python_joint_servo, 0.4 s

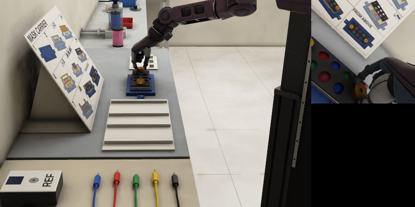R joints -49 24 65 72 78 -43 -38, 6 -616 46, 0 0 -100, 71 -71 0, 4, tips 1 28 105, 24 52 105, 6 37 63, -8 34 56, -18 34 50. Torso joints 832. Base. Camera 1046 426 522, -67 -63 -38, -69 73 1
arm.servo_j([-0.860, 0.417, 1.139, 1.264, 1.360, -0.754, -0.661])
arm.gripper.move(0.004)
arm.move_thumb(0.001, 0.028, 0.105)
arm.move_index(0.024, 0.052, 0.105)
arm.move_middle(0.006, 0.037, 0.063)
arm.move_ring(-0.008, 0.034, 0.056)
arm.move_little(-0.018, 0.034, 0.050)
torso.move(0.832)
base.move(0.000, 0.000, 0.000)

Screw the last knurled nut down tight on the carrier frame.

arm.servo_j([-0.860, 0.417, 1.139, 1.265, 1.359, -0.754, -0.659])
arm.gripper.move(0.000)
arm.move_thumb(0.014, 0.035, 0.102)
arm.move_index(0.015, 0.048, 0.102)
arm.move_ring(-0.008, 0.034, 0.055)
arm.move_little(-0.017, 0.034, 0.050)
